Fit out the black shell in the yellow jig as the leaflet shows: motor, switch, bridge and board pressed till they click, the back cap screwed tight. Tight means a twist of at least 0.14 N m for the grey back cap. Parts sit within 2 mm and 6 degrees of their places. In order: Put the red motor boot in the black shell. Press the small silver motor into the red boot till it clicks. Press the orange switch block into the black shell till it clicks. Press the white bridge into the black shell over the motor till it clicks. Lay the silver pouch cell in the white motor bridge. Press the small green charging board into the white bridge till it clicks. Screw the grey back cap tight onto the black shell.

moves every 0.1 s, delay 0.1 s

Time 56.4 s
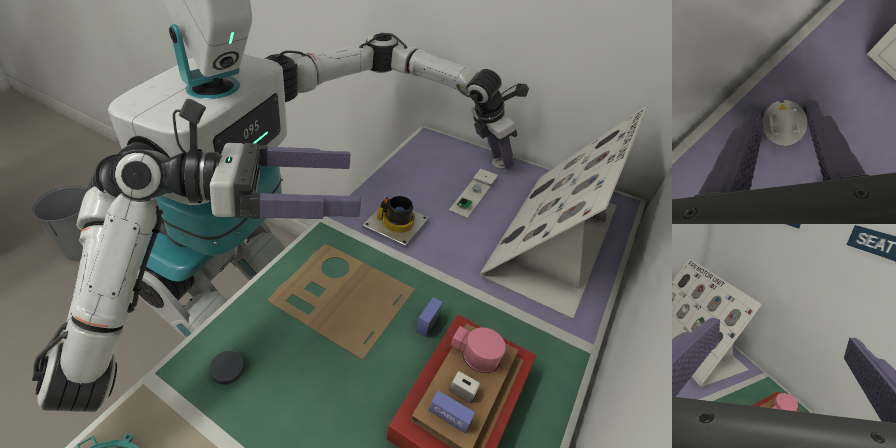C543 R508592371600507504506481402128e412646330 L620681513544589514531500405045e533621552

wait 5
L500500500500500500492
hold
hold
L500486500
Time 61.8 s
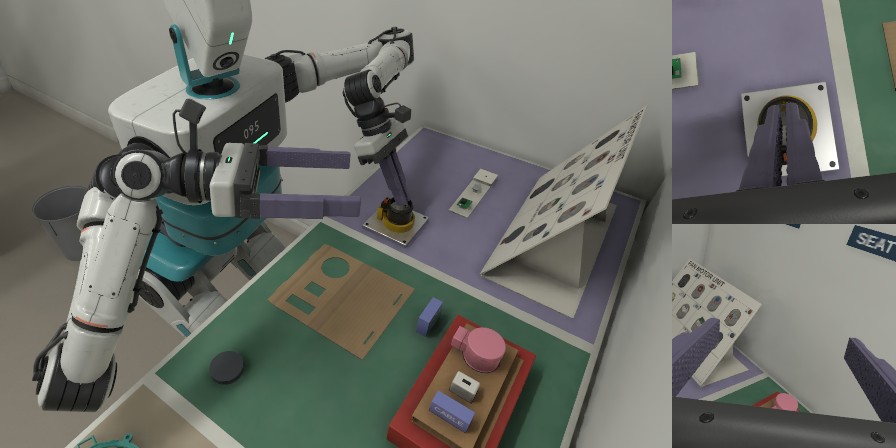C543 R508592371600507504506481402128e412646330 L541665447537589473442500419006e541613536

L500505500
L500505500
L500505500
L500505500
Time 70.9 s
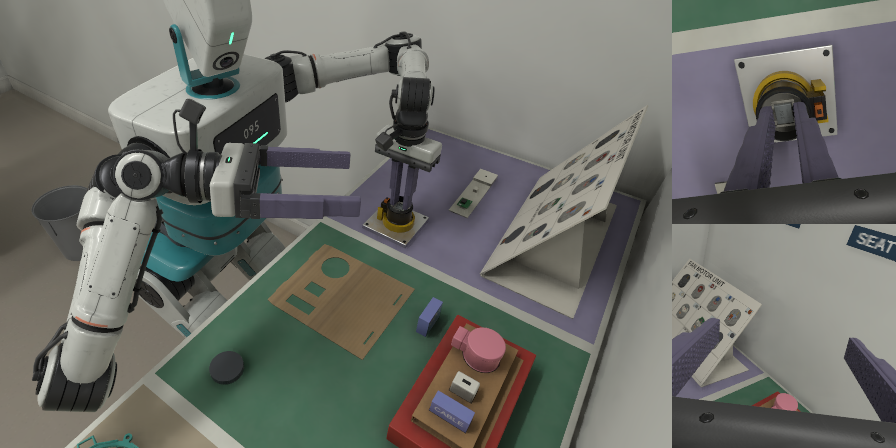C543 R508592371600507504506481402128e412646330 L539665449500600499418500557015e544610523

L516478505492483496500
L526489509487472493520e491498535
L532495512486466492500
L533497511487465493500
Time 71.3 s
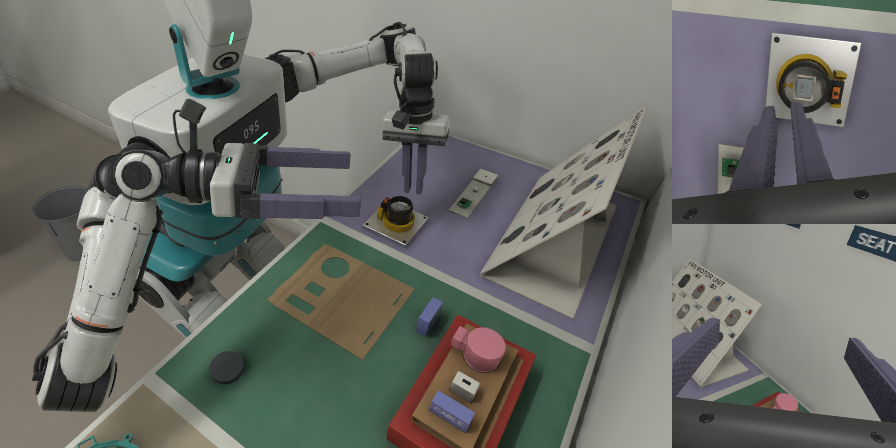C543 R508592372600507505506481402128e412646330 L549659452512598486404515522015e540608535

L533499511488466496500
L534500512489466498500
L535499513489466501500
L534499513489467504500
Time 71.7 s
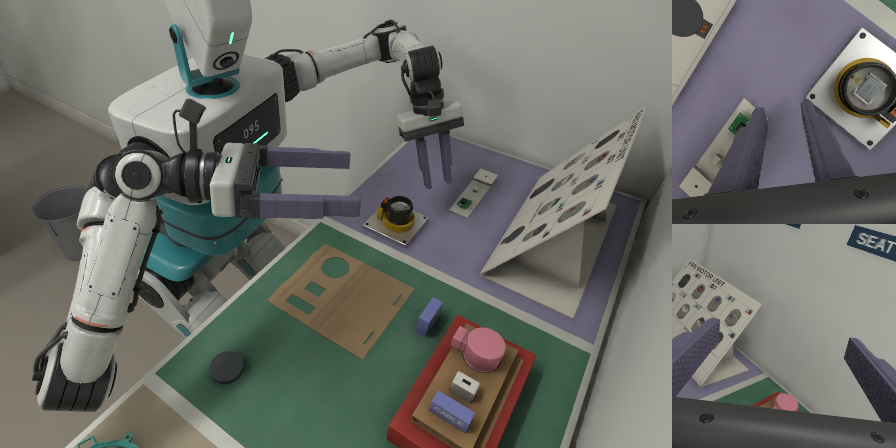C543 R508592371600507504506481402128e412646330 L564658457524595479407517468035e537611544

L534500513488468504500
L533502513488468503500
L530512512489471501500e493505513
L525523510491476499500
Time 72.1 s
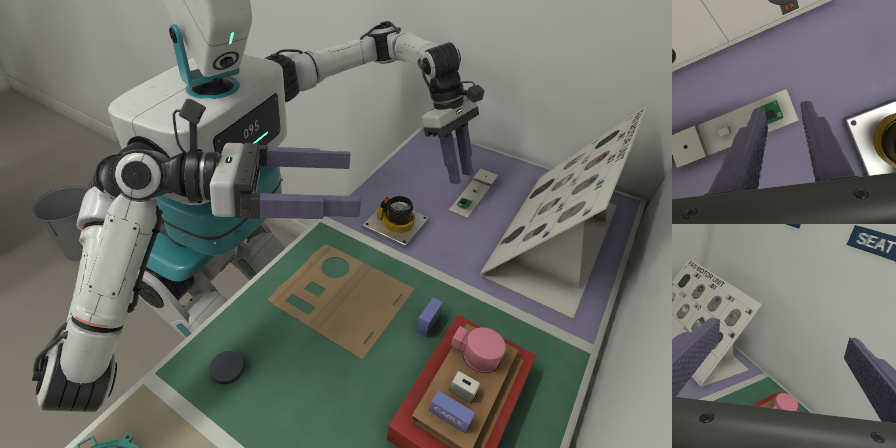C543 R508592371600507504506481402128e412646330 L579660463531592475432503427035e534614549

L515528506495485499500
L505527502
L501518501500499499500
L500508501
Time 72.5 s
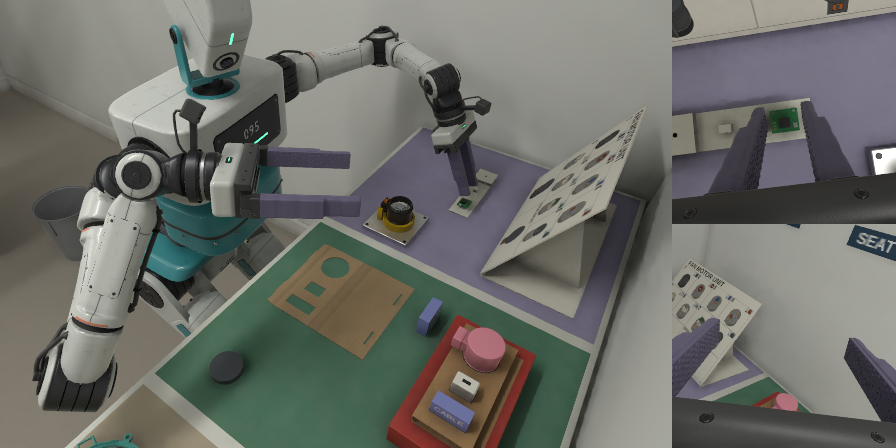C543 R508592371600507504506481402128e412646330 L583671465535590476442500418035e533617551

L500502500
hold
hold
hold
L500509500
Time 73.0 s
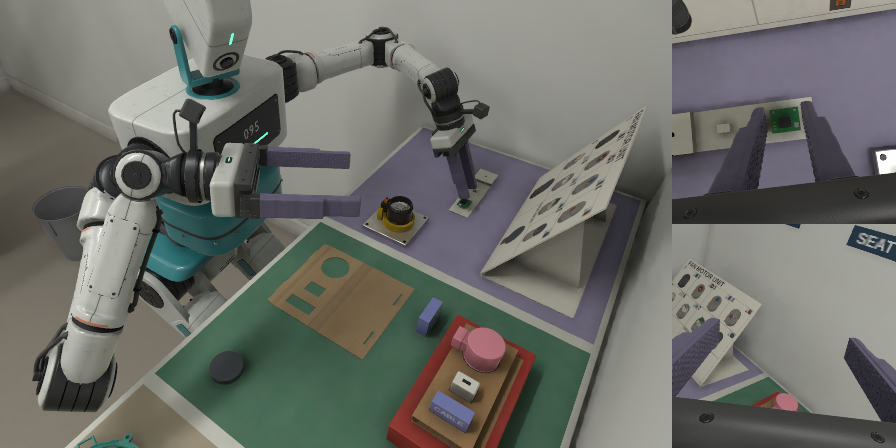C543 R508592371600507504506481402128e412646330 L583671465535590476442500418035e533618551

L501517500500501500500
L501517500
L501511501
L500506500
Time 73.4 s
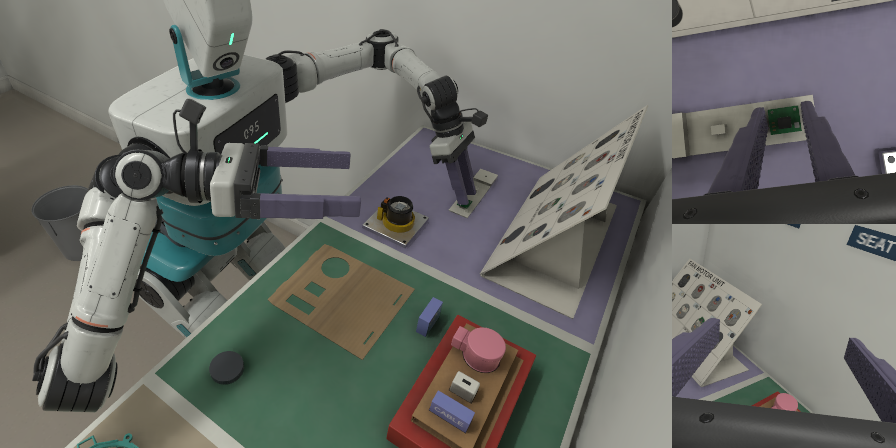C543 R508592371600507504506481402128e412646330 L583677465535590475442500419035e533620552

L500502500
hold
L500500500500500500473
hold
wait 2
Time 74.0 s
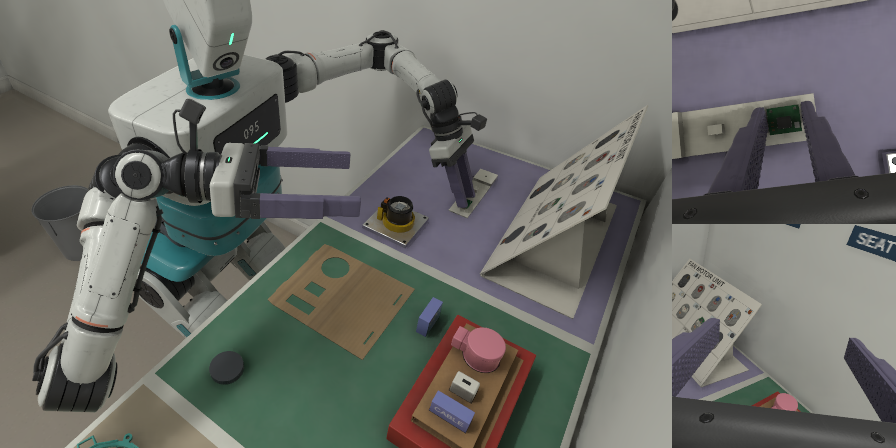C543 R508592371600507504506481402128e412646330 L583678465535590475442500419035e533620552

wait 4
L500500500500500500495
hold
hold
L500485500
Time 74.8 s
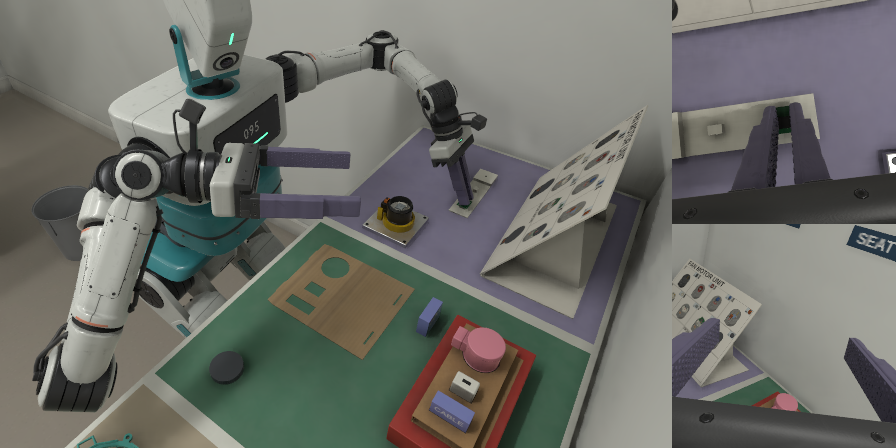C543 R508592371600507504506481402128e412646330 L583678465535590475442500419013e533620552

L499470500
L492457497
L483454493
L466465487e503484493
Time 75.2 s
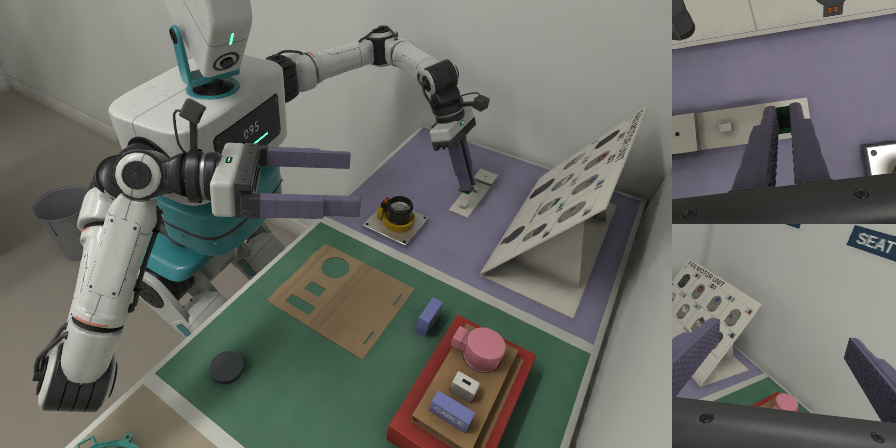C543 R508592371600507504506481402128e412646330 L579662463535590475442500419013e534615551

L452482481e505487489
L445494478500499500500e507491487
L444499477e509490482
L445501478e511491475
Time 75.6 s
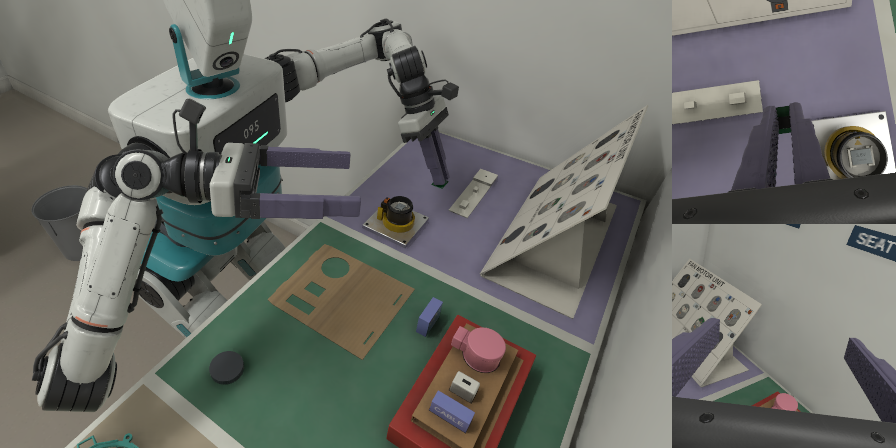C543 R508592371600507504506481402128e412646330 L557657454536590475442501418013e536610545

L449503480e511491471
L463512486
L480519492
L492515496500500501500
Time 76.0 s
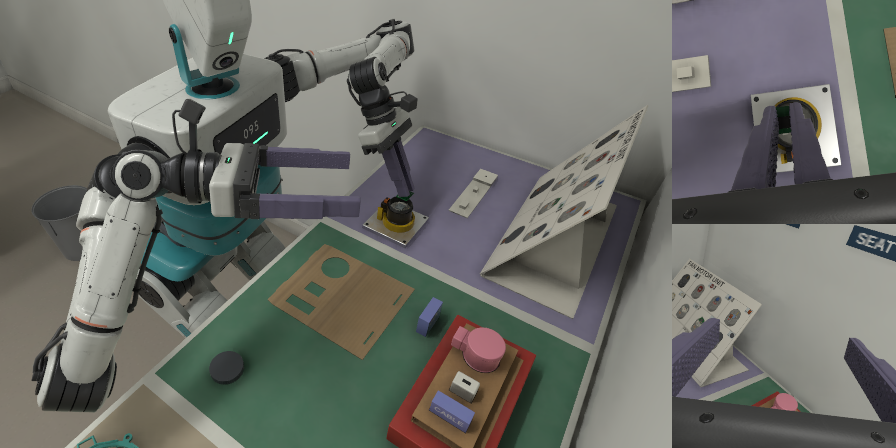C543 R508592371600507504506481402128e412646330 L541661448536590476442501418013e540609535

L498507499
hold
L500501500
hold
hold
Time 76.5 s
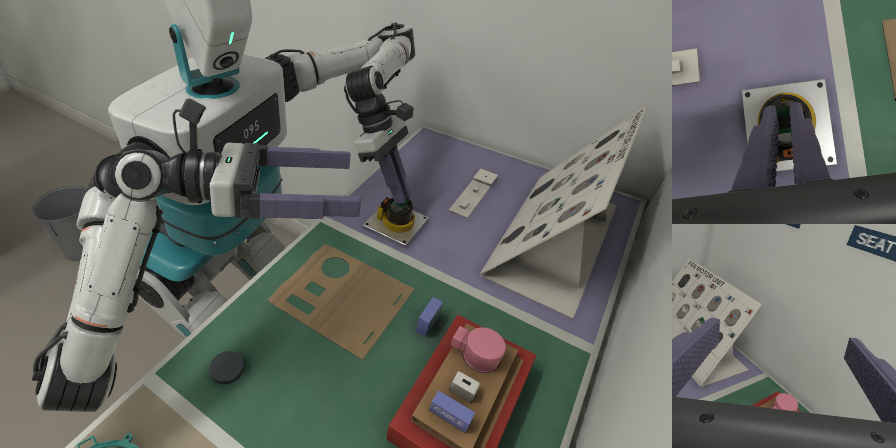C543 R508592371600507504506481402128e412646330 L540663448535590476442501418013e541609535

hold
L500502500
L500504500500501500500
L500505500
L500505500
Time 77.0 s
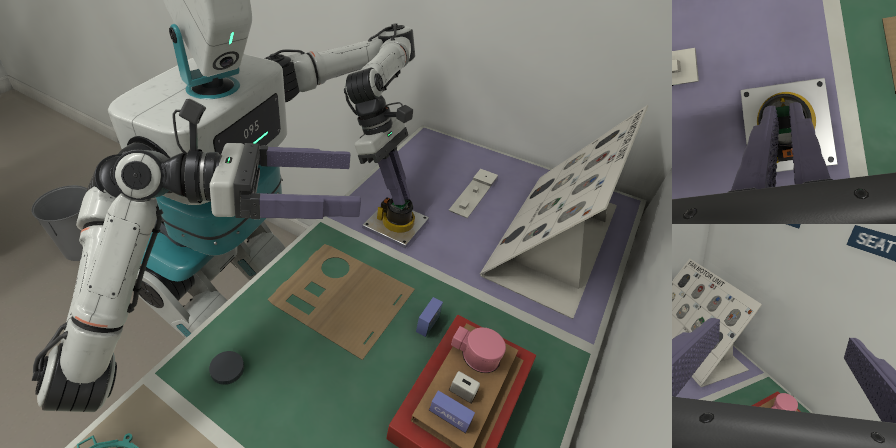C543 R508592371600507504506481402128e412646330 L540664448535590475442501419013e541610535

L500504500
L500504500
L500504500
L500505500
